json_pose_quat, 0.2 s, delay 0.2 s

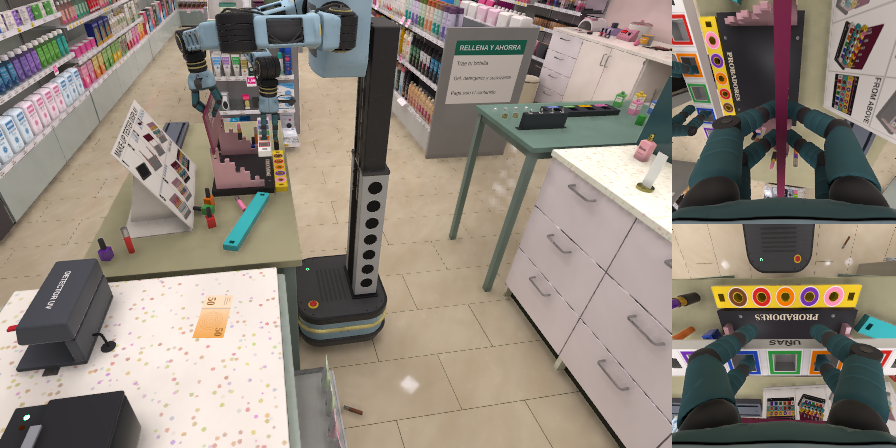R 278 45 1057, 4 -2 -100, 1 100 -2, 54, tips 19 -35 131, 19 35 131, -19 41 132, -19 -39 131. L 465 45 1138, -12 1 -99, 99 0 -12, 1, tips 18 7 129, 19 -10 130, -19 -10 130, -19 7 130. Base. Camera 285 1383 1610, -15 -80 -58, -99 17 3
{"right": {"position": [0.278, 0.045, 1.057], "rotation": [0.022, 0.003, 1.000, -0.011], "gripper": 0.054, "thumb": [0.019, -0.035, 0.131], "index": [0.019, 0.035, 0.131], "middle": [-0.019, 0.041, 0.132], "ring": [-0.019, -0.039, 0.131]}, "left": {"position": [0.465, 0.045, 1.138], "rotation": [0.045, -0.705, -0.706, 0.041], "gripper": 0.001, "thumb": [0.018, 0.007, 0.129], "index": [0.019, -0.010, 0.130], "middle": [-0.019, -0.010, 0.130], "ring": [-0.019, 0.007, 0.130]}, "base": [0.000, 0.000, 0.000]}

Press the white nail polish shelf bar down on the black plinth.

{"right": {"position": [0.278, 0.047, 1.058], "rotation": [0.022, 0.003, 1.000, -0.012], "middle": [-0.019, -0.004, 0.118], "ring": [-0.019, 0.004, 0.118]}, "left": {"position": [0.466, 0.047, 1.141], "rotation": [0.044, -0.706, -0.706, 0.042], "gripper": 0.000, "thumb": [0.018, -0.021, 0.110], "index": [0.019, 0.031, 0.096], "middle": [-0.019, 0.031, 0.097], "ring": [-0.019, -0.033, 0.095]}}
